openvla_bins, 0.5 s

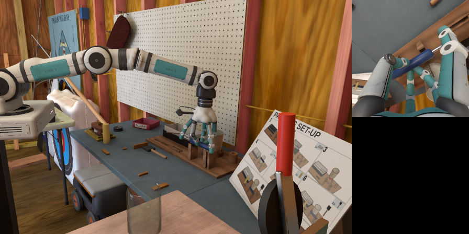R 102 102 1081, -7 97 23, 79 -9 61, 17, tips 0 -17 144, 89 -29 145, 9 13 145, -9 13 144, -89 -29 146. Base. Camera 480, 2 -96 -26

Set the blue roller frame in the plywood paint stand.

128 141 131 128 128 128 4 128 128 128 128 128 128 128 128 128 128 128 128 128 128 128 128 128 128
